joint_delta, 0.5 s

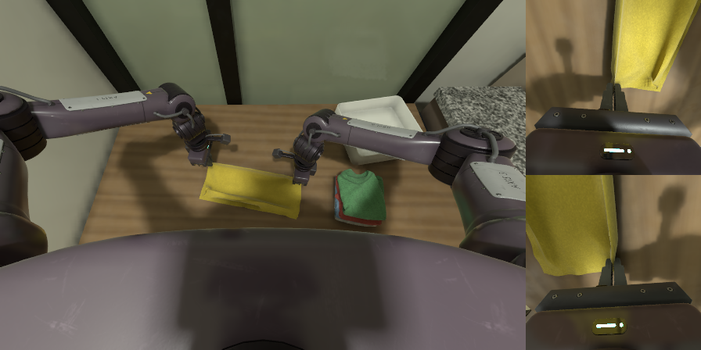R joints 60 31 -93 83 -68 -22 58, 439 -125 14, -2 1 -100, 99 -17 -2, 3. L joints 77 38 -107 87 -62 -8 40, 485 191 64, 2 -3 -100, -99 12 -2, 2. Torso joints 812. Base. Head 0 64. Camera 118 1 721, 43 0 -90, 0 -100 0

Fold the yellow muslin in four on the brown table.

R512522509536494507484497 L500500500501500500500503 B500500500
